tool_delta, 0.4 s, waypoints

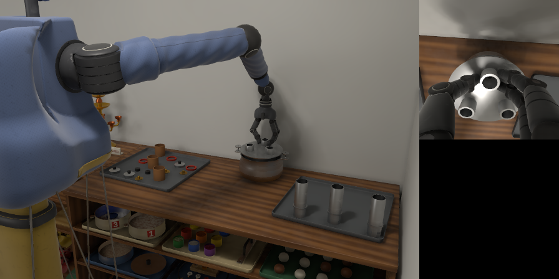R 271 660 1912, 2 100 0, 91 -2 -41, 31, tips 0 -28 176, 15 25 177, -15 25 178. Base. Camera 823, 0 32 95, 100 1 0

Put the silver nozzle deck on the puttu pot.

R499500507500499500486t500529488i500477492m500475489 B500500500
